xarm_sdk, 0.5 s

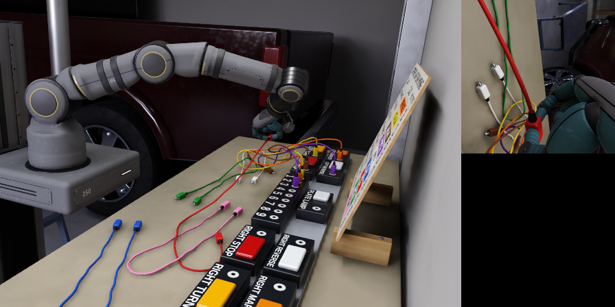R 513 305 147, 18 64 -75, -98 8 -17, 4, tips 15 27 90, 17 49 92, 6 38 52. Base. Camera 780 -757 432, -32 90 -29, 93 35 6
arm.set_servo_cartesian([512.9, 305.2, 147.4, -167.0, 40.1, -86.2])
arm.set_gripper_position(39)
arm.move_thumb(15.1, 27.2, 90.3)
arm.move_index(16.7, 49.2, 92.0)
arm.move_middle(5.6, 37.6, 52.4)
base.move(0.0, 0.0, 0.0)

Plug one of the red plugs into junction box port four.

arm.set_servo_cartesian([521.8, 295.9, 146.8, -179.7, 31.9, -110.8])
arm.set_gripper_position(0)
arm.move_thumb(16.5, 35.5, 86.9)
arm.move_index(17.3, 40.4, 86.9)
arm.move_middle(5.6, 37.7, 52.3)
base.move(0.0, 0.1, 0.0)
